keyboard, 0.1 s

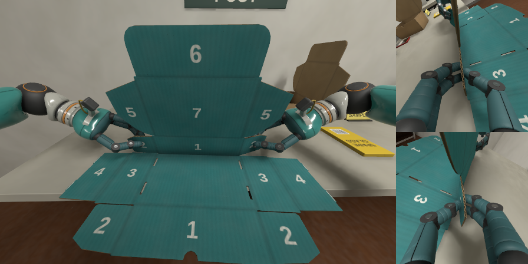R 165 207 306, -86 51 0, -23 -38 90, 0, tips 0 -8 145, 12 7 146, -12 5 146. L -166 205 307, 86 50 3, -20 39 -90, 0, tips 0 9 145, 12 -7 146, -12 -3 145. Base. Head 0 30. Camera 1060, 0 50 87, 100 0 0

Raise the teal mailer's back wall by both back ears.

R> d1 f1 s2 k5 e6 j2 L> s2 k5 q6 l2
